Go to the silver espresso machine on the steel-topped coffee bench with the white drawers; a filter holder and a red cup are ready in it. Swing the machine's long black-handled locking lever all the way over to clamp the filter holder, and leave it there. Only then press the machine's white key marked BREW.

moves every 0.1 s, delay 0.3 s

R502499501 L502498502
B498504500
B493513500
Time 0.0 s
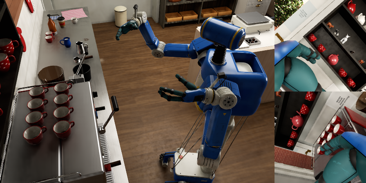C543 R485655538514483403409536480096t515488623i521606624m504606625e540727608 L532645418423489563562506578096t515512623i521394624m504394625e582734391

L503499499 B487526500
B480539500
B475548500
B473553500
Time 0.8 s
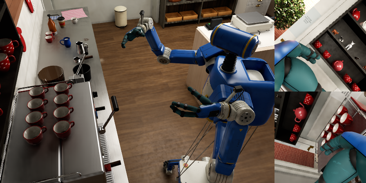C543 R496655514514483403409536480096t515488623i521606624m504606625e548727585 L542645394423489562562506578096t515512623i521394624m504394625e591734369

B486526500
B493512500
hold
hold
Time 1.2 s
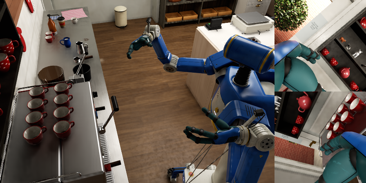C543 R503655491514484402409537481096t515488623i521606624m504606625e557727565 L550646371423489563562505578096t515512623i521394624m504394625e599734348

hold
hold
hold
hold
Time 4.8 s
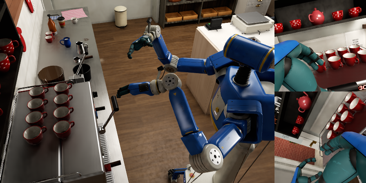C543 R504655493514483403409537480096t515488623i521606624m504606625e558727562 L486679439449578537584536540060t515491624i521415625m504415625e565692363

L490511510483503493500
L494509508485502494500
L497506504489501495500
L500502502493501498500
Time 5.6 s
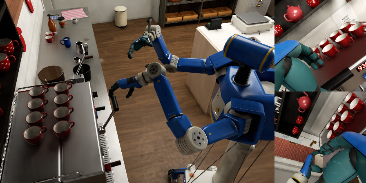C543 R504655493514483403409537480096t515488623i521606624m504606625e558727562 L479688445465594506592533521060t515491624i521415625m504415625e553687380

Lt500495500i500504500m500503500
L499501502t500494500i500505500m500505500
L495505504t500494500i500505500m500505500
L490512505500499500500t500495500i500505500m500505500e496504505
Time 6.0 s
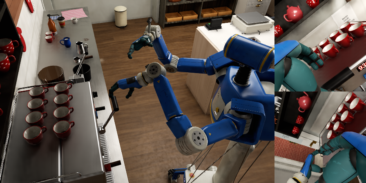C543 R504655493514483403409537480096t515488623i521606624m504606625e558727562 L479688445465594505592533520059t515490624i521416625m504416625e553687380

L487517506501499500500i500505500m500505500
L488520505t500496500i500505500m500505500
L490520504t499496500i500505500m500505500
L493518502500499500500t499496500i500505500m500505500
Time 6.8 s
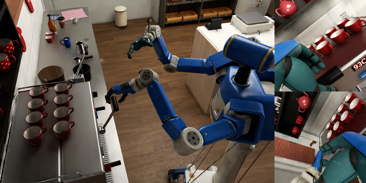C543 R503655493514483403409537480096t515488623i521606624m504606625e558727562 L471699448466594506592532522036t515479624i521428625m504428625e551692382

Lt500495500i500505500m500505500
Lt500495500i500505500m500505500
Lt500500499i500505500m500505500
L504500501500500503500i500500499m500502500
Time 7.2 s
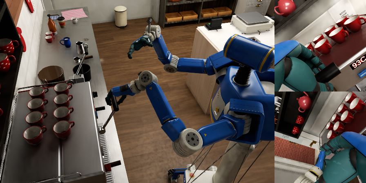C543 R504655493514483403409537480096t515488623i521606624m504606625e558727562 L470702448466594506592532522023t515474625i521435625m504435625e550694382

L509503502499500505500t500493498i500503498m500501499
L518510504497500510500t501487497i500507497m500503498
L526516506496500514500t501483496i499511497m500505497
L530521508495500518500t501486497i499512497m500506498
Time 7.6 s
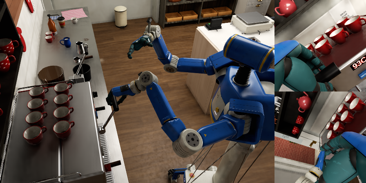C543 R503655493514483403409537480096t515488623i521606624m504606625e558727562 L470702448463593506591535522022t515474624i521436625m504437626e551694382

L530525508495500519500e505516489
L527528507495500519500e503516493
L525530506495500519500
L522532506495500519500
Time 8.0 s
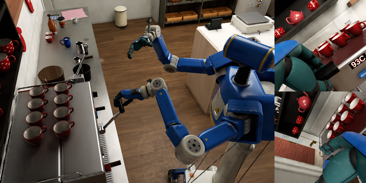C543 R503655493514483403409537480096t515488623i521606624m504606625e558727562 L480710450442582500580556520017t515469624i521436625m504437625e553700376

L519533505495500519500
L516535504495500519500
L513536503495500519500e498530506
L511536503495500518500e498529507
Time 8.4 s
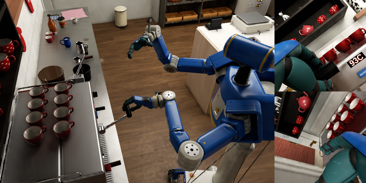C543 R503655493514483403409537480096t515488623i521606624m504606625e558727562 L486720452425566495565575516017t515469624i521437625m504438625e554706375

L508532502496500517500e498526509
L505529501497500512500e499523508
L503524501498500507500e500518506
L502518501499500503500e500513505
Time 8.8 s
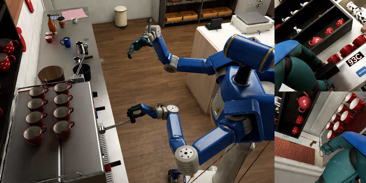C543 R503655493514483403409537480096t515488623i521606624m504606625e558727562 L490733453411544492543589511016t515469624i521437625m504438625e553717376

L502512500e500508503
L503509501t500493498i500514496
Lt500496498i500515495
Lt500497499i499514496
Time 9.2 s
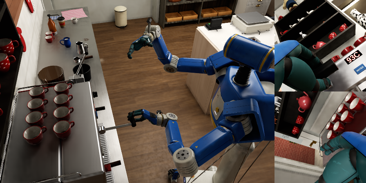C543 R504655493514483403409537480096t515488623i521606624m504606625e558727562 L490741453407535492534594509012t516463622i521434626m504437626e553725379

hold
Li499515495
Lt500499500i500510498m500504499
L503504501t500500499i500502500m500501500
L503502501t500502500i500499500m500498500
L502500501t500504500i500498499m500497499
L502497501t500510502i500496499m500493499
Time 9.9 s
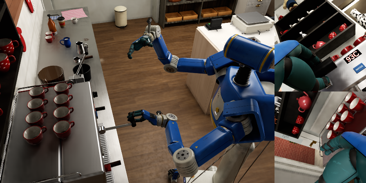C543 R504655493514483403409537480096t515488623i521606624m504606625e558727562 L490742453407535492534594509012t516461622i521431626m504436626e553725379

L502495501t500520502i500487498m500488498
L504493500t500519502i500487499m501485498
L507492499t500514501i500494500m500491500
L513491495i500501501m500498501
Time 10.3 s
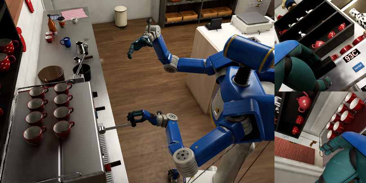C543 R503655493514483403409537480096t515488623i521606624m504606625e558727562 L491742453407536492535593509025t516468623i521426626m504429626e553725379

L519489485t500503500i500503500
L522488472t500502500i500502500e515485476
L518488459499498500500
L511491450499497500500
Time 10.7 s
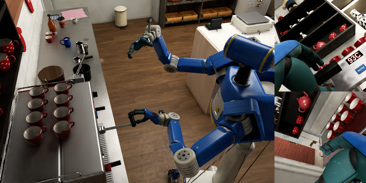C543 R504655493514483403409537480096t515488623i521606624m504606625e558727562 L495739450407536492535593509051t516485624i521418626m504419626e555724376

L501495447499496499500
L492498448499496499500e531477469
L482500451498496499500
L474501455498496500500
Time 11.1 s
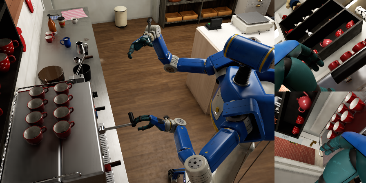C543 R504655493514483403409537480096t515488623i521606624m504606625e558727562 L500735435407536489535593508052t516486624i521419625m504420626e562718365

L466503461499495499500
L461503466499496499500
L458503473498496499500e494499503
L461503480e490500507
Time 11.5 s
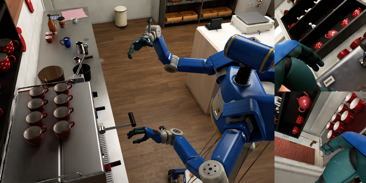C543 R504655492514483403409537480096t515488623i521606624m504606625e558727562 L491736415408537483536593508052t516486624i521419625m504420626e574710354

L470502489499498500500
L482500495500499500500
hold
hold
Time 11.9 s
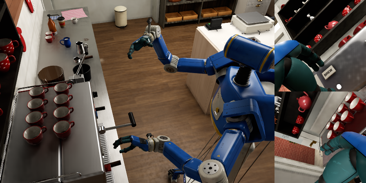C543 R503655492514483403409537480096t515488623i521606624m504606625e558727562 L474738404410537478536593508052t516486624i521419625m504420626e573709355

hold
L502498501
hold
hold
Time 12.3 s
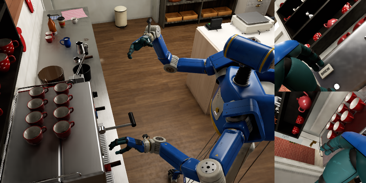C543 R504655492514483403409537480096t515488623i521606624m504606625e558727562 L472738403410537478536593509052t516486624i521419625m504420626e572710356

L501498501
L502497501
hold
hold
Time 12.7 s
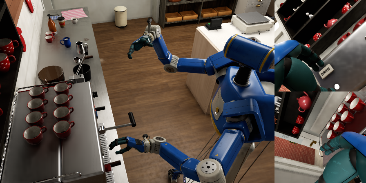C543 R503655492514483403409537480096t515488623i521606624m504606625e558727562 L472738403410537477536593509052t516486624i521419625m504420626e572710356

hold
hold
L498500501
L495502500
L492503499
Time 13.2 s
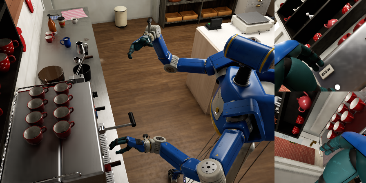C543 R504655492514483403409537480096t515488623i521606624m504606625e558727562 L472738403410537478536593509052t516486624i521419625m504420626e572709356

L490502498
L488501498
L488499497
L490498498
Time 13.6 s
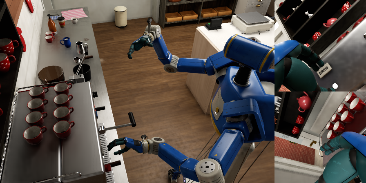C543 R504655492514483403409537480096t515488623i521606624m504606625e558727562 L469740403410537477536593509052t516486624i521419625m504420626e571711357

L492498499
L495498500
L497499500
Li500499500
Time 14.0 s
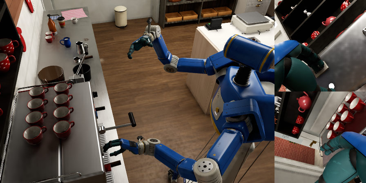C543 R503655492514483403409537480096t515488623i521606624m504606625e558727562 L464740401410537477536593509052t516486624i521419625m504420626e569712358

hold
hold
L505499501500500497500
L514498503501500495500i501497500e505489495
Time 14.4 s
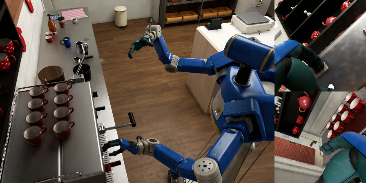C543 R504655493514483403409536480096t515488623i521606624m504606625e558727562 L464739401410537478536593509050t516486624i521421625m504420625e569712358

L528493505502500491500
L539488506503500488500i500499500
L545480503503500486500i500501500
L545474500503500486500
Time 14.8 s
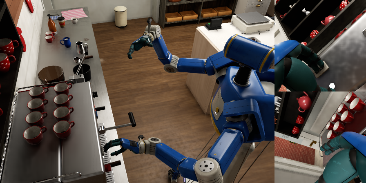C543 R503656493514483403409537480096t515488623i521606624m504606625e558727562 L468739402412543478542590510052t515486624i522419625m504420626e571708356

L539470497503500487500
L530470495503500488500
L519476495503500491500
L511484497502500494500
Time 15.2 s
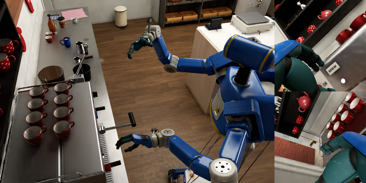C543 R504655492514483403409537480096t515488623i521606624m504606625e558727562 L484733403421558480556582513052t515487624i521419625m504420626e580700351

L506492499
hold
hold
hold
